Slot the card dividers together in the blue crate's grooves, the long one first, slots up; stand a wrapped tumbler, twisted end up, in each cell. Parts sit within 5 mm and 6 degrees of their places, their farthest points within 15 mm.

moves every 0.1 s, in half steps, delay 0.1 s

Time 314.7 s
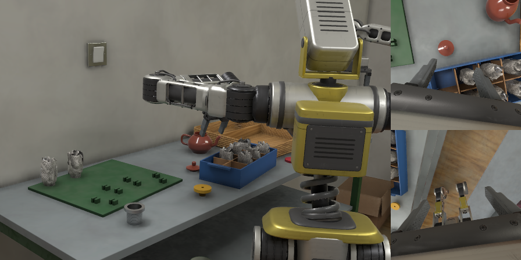C514 R627566661500600500600500492110e688524625 L516610690476591534582500558074e473560626

L394502475500490500500
L394500475500490500500
L396500477500490500500
L397502475499490501500
L397502475499490501500
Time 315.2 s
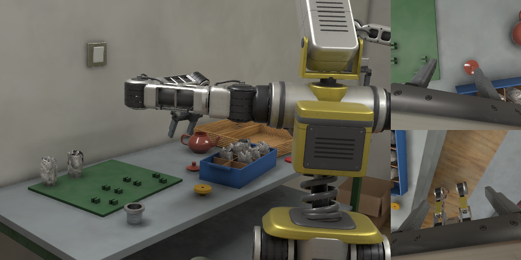C514 R627566661500600500600500492110e688524625 L488611683473591532576499565074e463560605

L396500477500490500500
L394500475500490500500
L396502474501490501500
L397502475501490501500
L397500475500490500500
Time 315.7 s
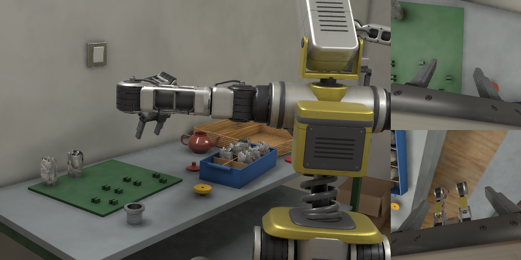C514 R627566661500600500600500492110e688524625 L460611676470591529570500572074e460559590

L397500475500490500500e499504476
L394500475500488500500e500506483
Re500502500 L396500477500490500500e500504492
L397502475500490503500
L397504475500490503500
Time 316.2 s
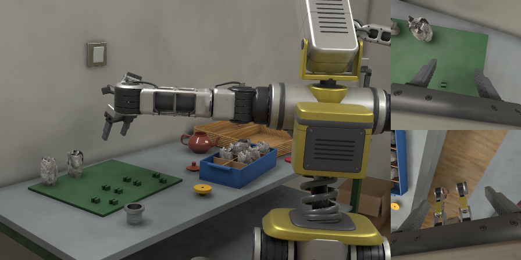C514 R627566661500600500600500492110e688525624 L431611670468591526563499578074e460560584

L397506475500490500500
L401510477500490500500
L422516481500492500500
L448518487
L475512494500498503500
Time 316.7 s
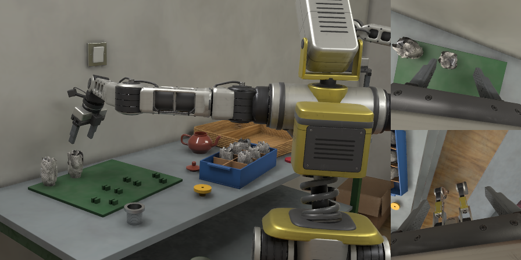C514 R627566661500600500600500492110e688525625 L405614664466591523556499583074e460560588

hold
L500500500
hold
L500502500
L499518501
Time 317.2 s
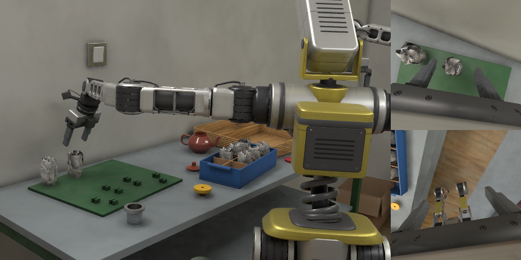C514 R627566661500600500600500492110e688525625 L402615663464591523555500584074e460560589

L497534500501498499500
L499540499
L500540500
L500538500
L500534500
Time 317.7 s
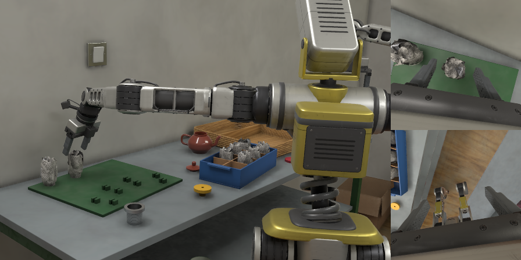C514 R627566661500600500600500492110e688525625 L402624663465591523554499584074e460561591

L500520500
hold
hold
L500500500500500500474
hold
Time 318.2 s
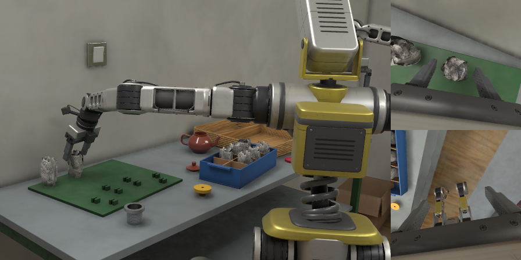C514 R627566661500600500600500492110e688525625 L402628663465591523554499584073e460561592

hold
hold
hold
L500500500499500501495
hold
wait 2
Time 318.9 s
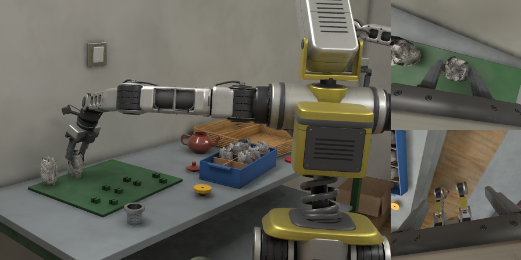C514 R627566661500600500600500492110e688525625 L402628663464591523554500584052e460561592

L500476500500500500504
L503450500
L523430500
L547428502
L575446502500502500500
